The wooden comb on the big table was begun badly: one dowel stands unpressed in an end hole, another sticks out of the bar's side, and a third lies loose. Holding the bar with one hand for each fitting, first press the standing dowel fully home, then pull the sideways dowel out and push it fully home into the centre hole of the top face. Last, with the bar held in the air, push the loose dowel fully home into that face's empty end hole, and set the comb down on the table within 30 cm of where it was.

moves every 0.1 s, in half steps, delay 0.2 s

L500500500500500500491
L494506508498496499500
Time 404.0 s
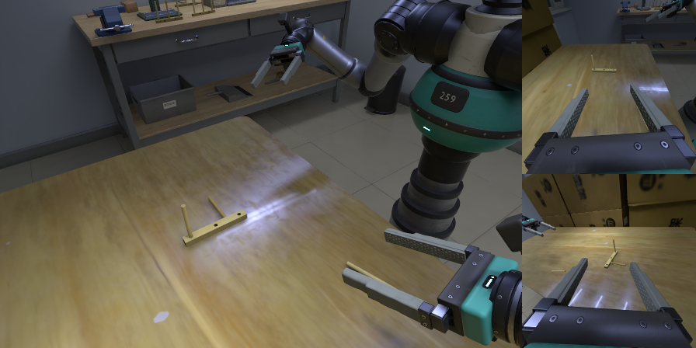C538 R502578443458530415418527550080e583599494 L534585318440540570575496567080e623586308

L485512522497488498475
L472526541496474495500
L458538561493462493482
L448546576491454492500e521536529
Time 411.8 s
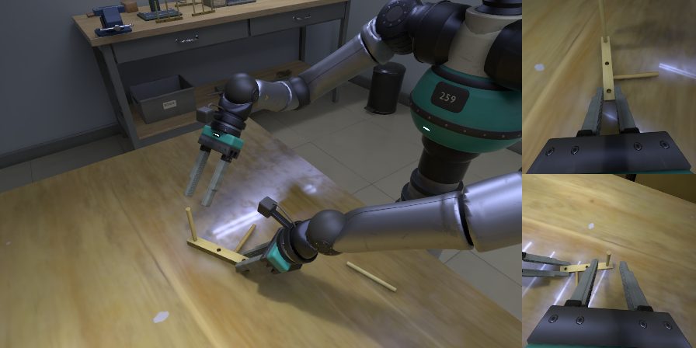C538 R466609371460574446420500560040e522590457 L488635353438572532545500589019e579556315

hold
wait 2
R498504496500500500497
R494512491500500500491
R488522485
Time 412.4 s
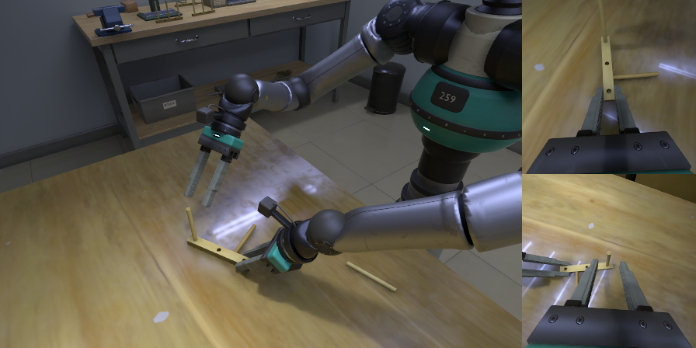C538 R465610371460574446420500560040e522590456 L488635353438572532545500589019e579556315

R485528480500500500493
R484530477
R484530477
R490522483
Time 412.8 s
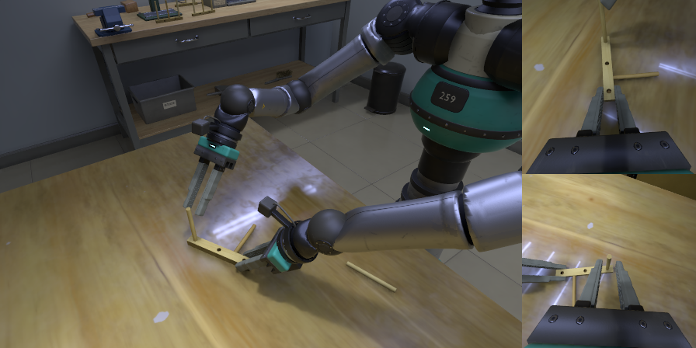C538 R463615367460574446420500560025e522591453 L488635353438572532545500589019e579556315

R494514491500502500500
hold
R498502499500500500497
hold
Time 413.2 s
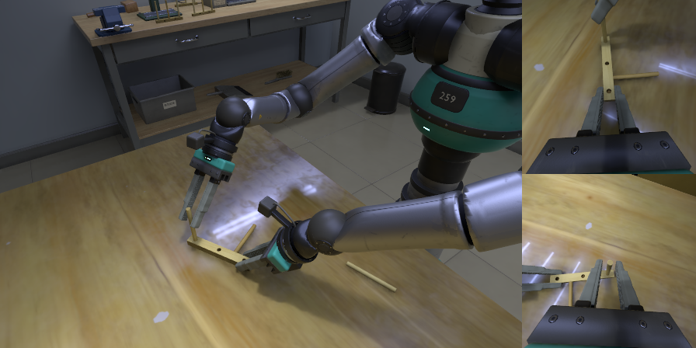C538 R461619364460574447420500560025e522592450 L488635353438572532546500589019e579556315

R500500500500500500479
hold
hold
hold
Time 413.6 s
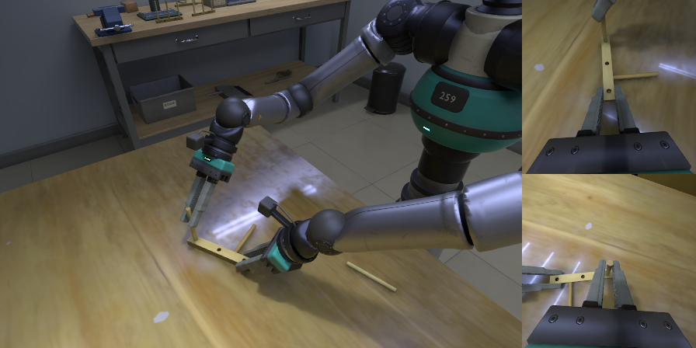C538 R461619364460574447420500560009e522592449 L488635353438572532546500589019e579556315

hold
R500502500
R500506500
R502510501501500498500
R502512501
R502518501
R502522501502500497500
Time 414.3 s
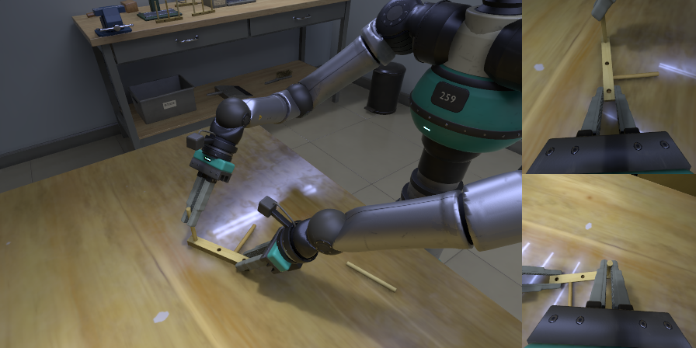C538 R461619364459574447420500560007e522592449 L488635353438572532545500589019e579556315

R502524501
R502522501
R503522502
hold
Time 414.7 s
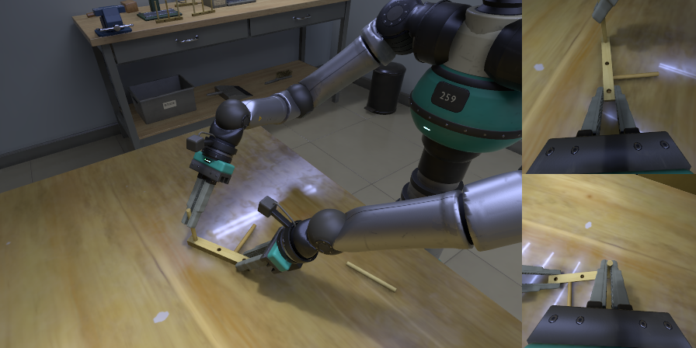C538 R461620364460574446420500560006e522592449 L488635353438572532545500589019e579556315

hold
hold
R502520501
hold
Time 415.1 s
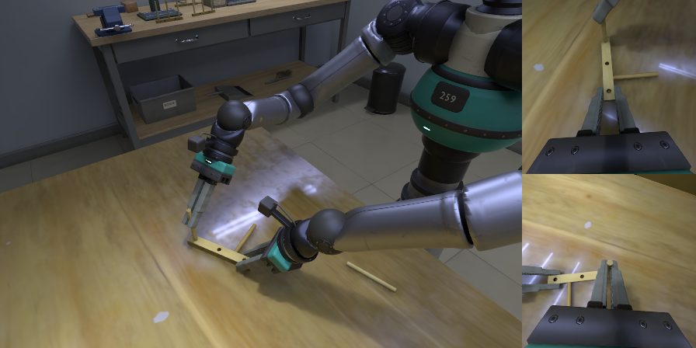C538 R461620364459574447420499561005e523593450 L488635353438572532545500589019e579556315

hold
R502520501503500495500
hold
R503520502
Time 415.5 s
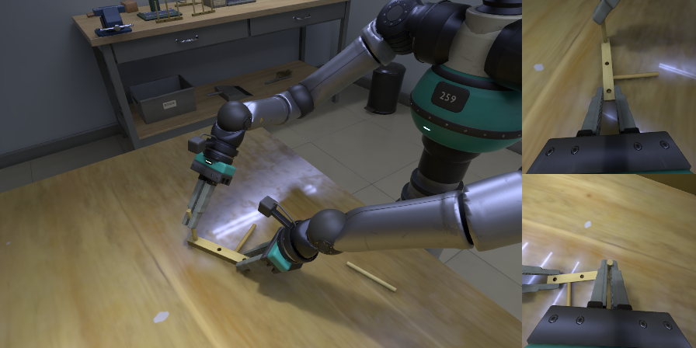C538 R461621364459574447420500561005e523593449 L488635353438572532545500589019e579556315

hold
hold
hold
R502518501
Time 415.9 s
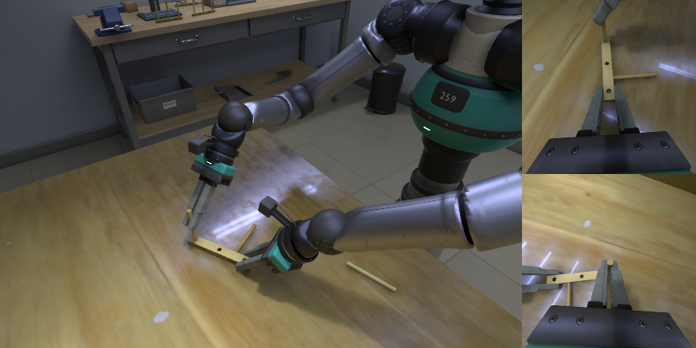C538 R461621364459575448421499561005e523593449 L488635353438572532545500589019e579556315

hold
R502518501
R501520503
R501522503
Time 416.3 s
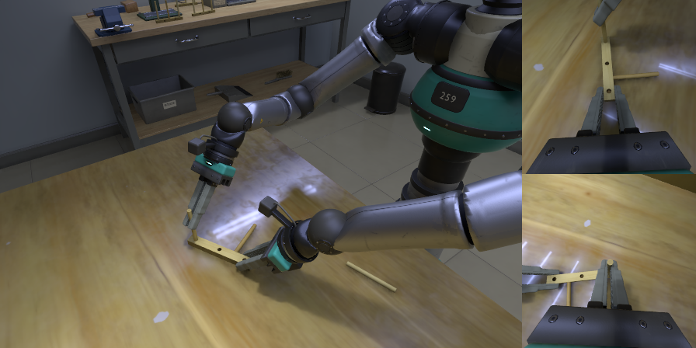C538 R461621364459575448421499561005e523593449 L488635353438572532545500589019e579556315

R502524501
R503526502
R503528502505500496500
hold
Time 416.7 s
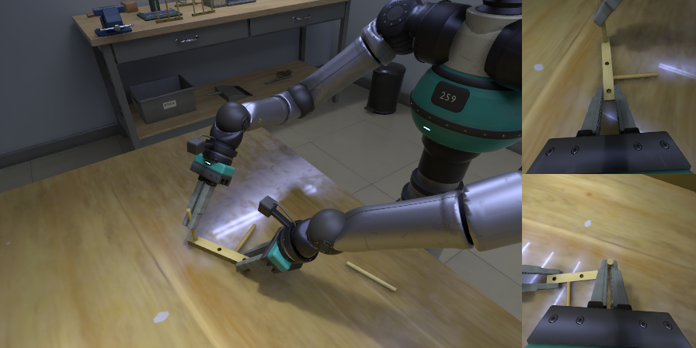C538 R461622364459574447420500561005e523593449 L488635353438572532545500589019e579556315

hold
hold
hold
hold
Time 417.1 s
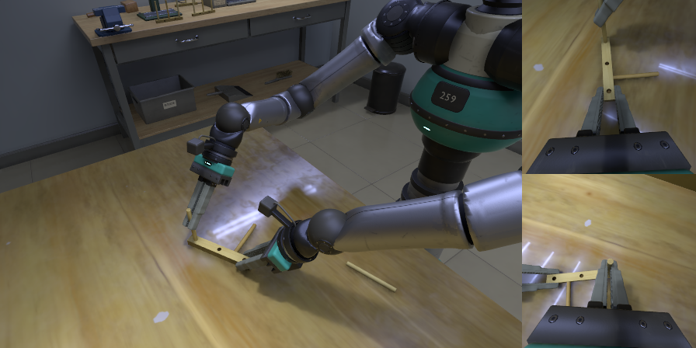C538 R461622365460575446420501560005e523593450 L488635353438572532545500589019e579556315

R502520501504500498504
R502514501
R501510503501498496500
R502506501501498498518
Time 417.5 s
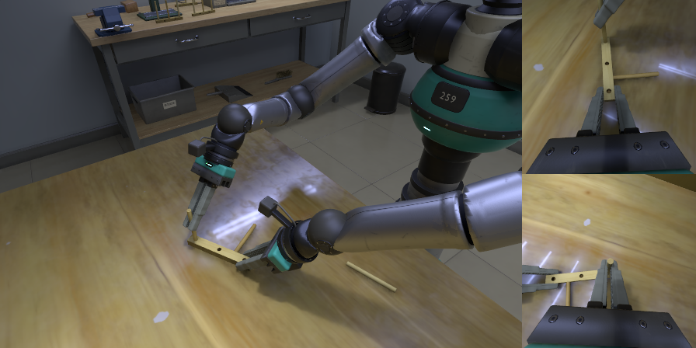C538 R461622364460575447420500561005e523593449 L488635353438572532546500589019e579556315

R500504500
R498498499498500499500
hold
R500498500
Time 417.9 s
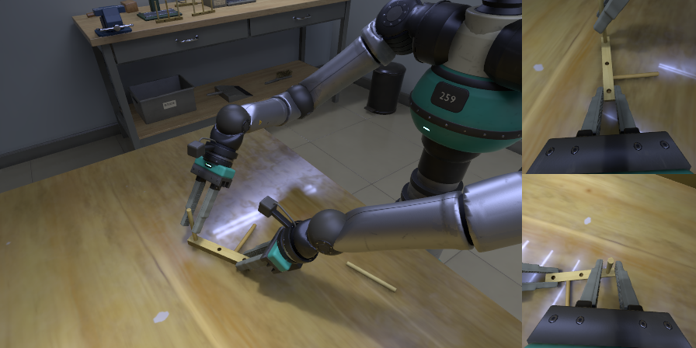C538 R461623365460575448420500560024e523593449 L488635353438572532546500589019e579556315

R504488505
R509476511
R521464522500498500500e504500522
R537460527500496500508
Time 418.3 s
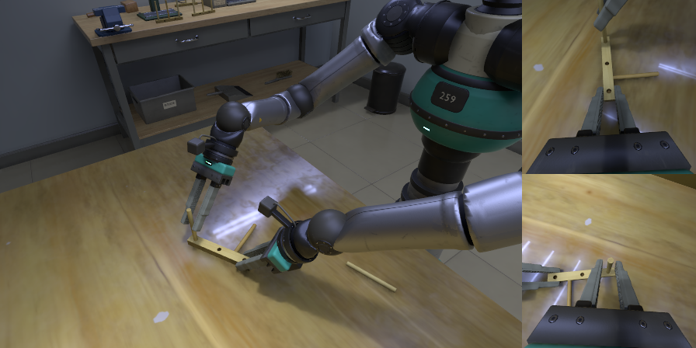C538 R462621365461575447420500560024e523593450 L488635353438572532546500589019e579556315

R560482526500492500500
R580510521500486500506
R594534518500482500500
R594542515500480500500
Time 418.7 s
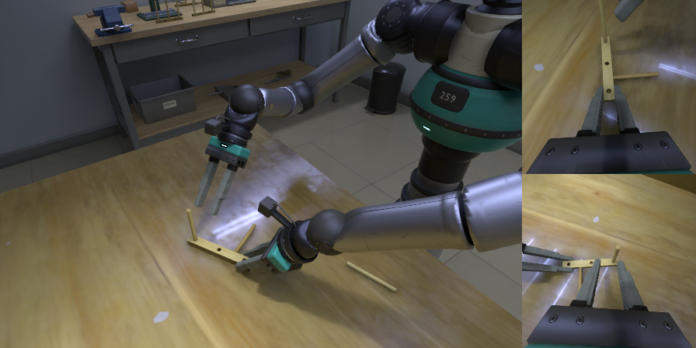C538 R472616371463575445418500557034e524593457 L488635353438572532546500589019e579556315

R576538508498484499500
R552526506498488499500
R527514504
hold
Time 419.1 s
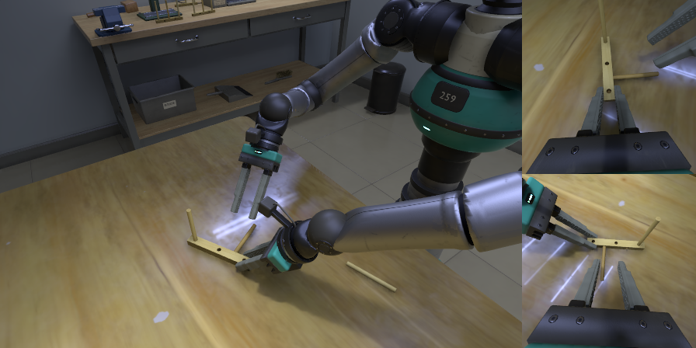C538 R490623373470575441411501546034e532597468 L488635353438572532545500589019e579556315

R501502498
hold
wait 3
R498508496500500500497
R497518493499500502494
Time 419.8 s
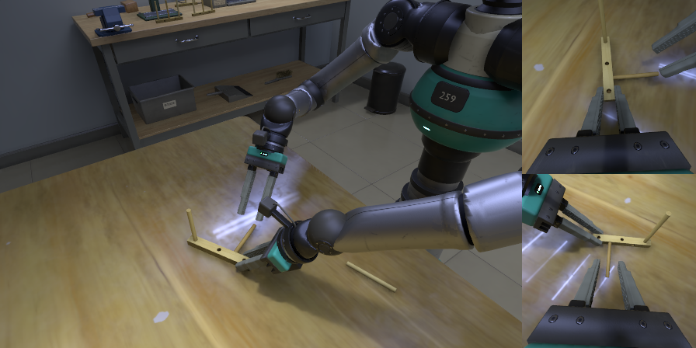C538 R492624374471575440410501545034e533597470 L488635353438572532546500589019e579556315

R495532489499500502494
R493540486499500502495
R493538486498500503500
R495532489
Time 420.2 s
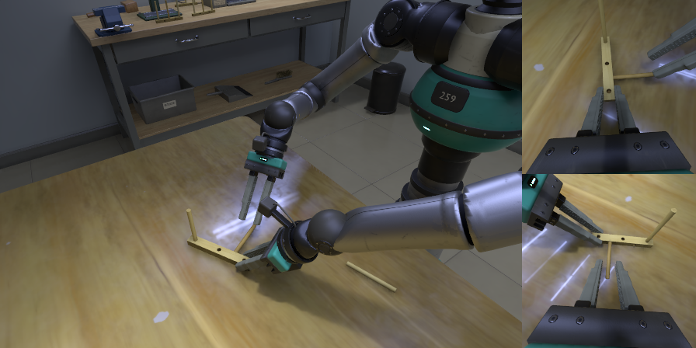C538 R491628372471574440410501544025e535599469 L488635353438572532546500589019e579556315

R496520495
R498510496
hold
hold
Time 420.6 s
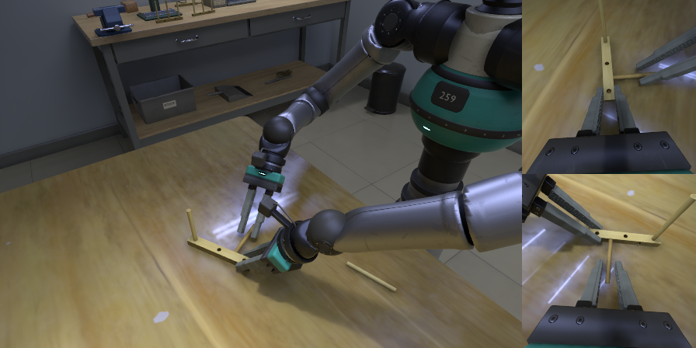C538 R490635370470573439410500544023e536601467 L488635353438572532546500589019e579556315

R500500500500500500494
hold
R500500500500500500494
hold
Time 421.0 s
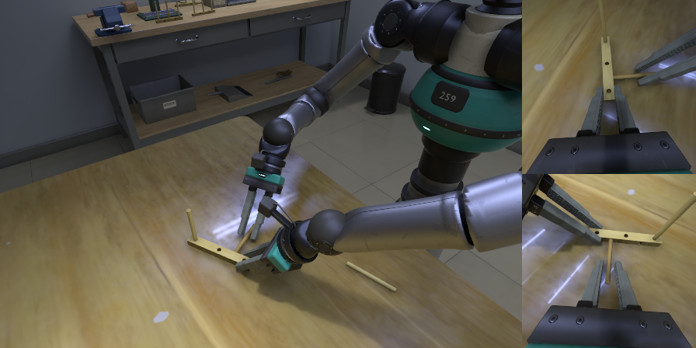C538 R490635370469573439410500544017e536601467 L488635353438572532546500589019e579556315

R500500500500500500497
hold
R500500500500500500497
hold
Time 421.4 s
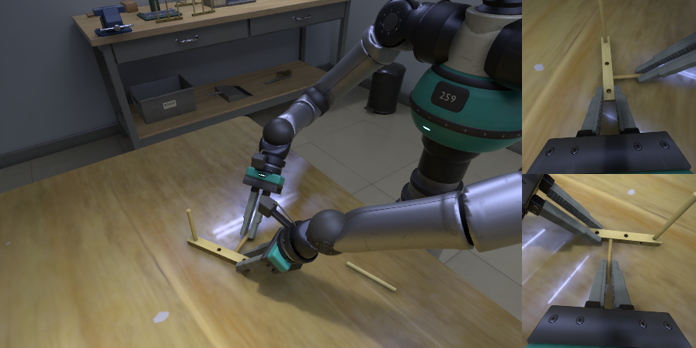C538 R490635370469573439410500544009e536601467 L488635353438572532546500589019e579556315

hold
R501500503
R502500504
R503500509
R505500513
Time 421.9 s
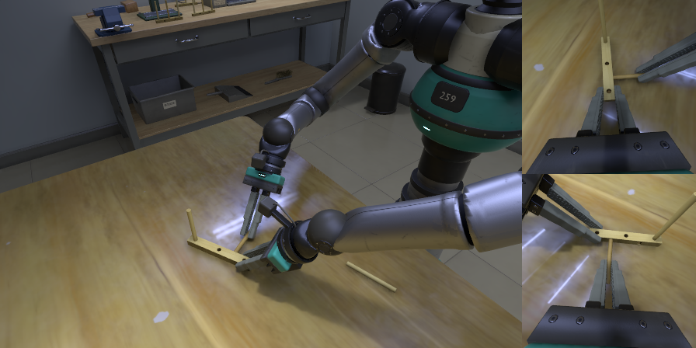C538 R490635370469573439410500544008e536601467 L488635353438572532546500589019e579556315

R509500516
R509500518
R510502521
R511502522
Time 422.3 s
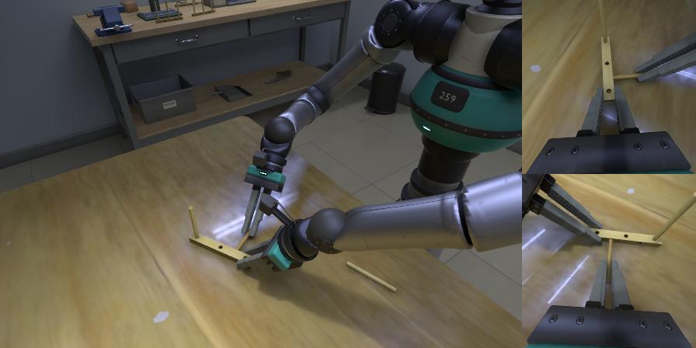C538 R491635371469573439411500545008e537601469 L489635355439572533547499588019e580557315

R510502521
R509502516
hold
R499500502
